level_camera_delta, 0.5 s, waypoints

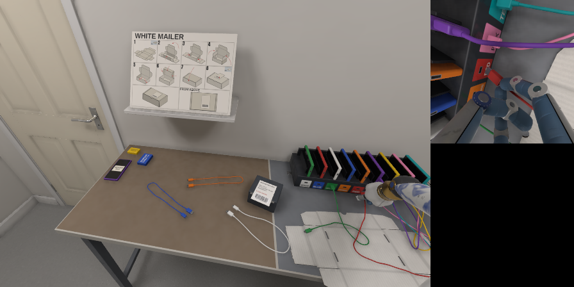R 636 669 521, 22 83 51, -33 55 -76, 12, tips 0 28 99, 6 1 144, -7 1 143. Base. Camera 721, 0 60 80, 100 0 0

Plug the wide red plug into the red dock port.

R507498497503474501489t500500500i496500498m506498497 B500500500
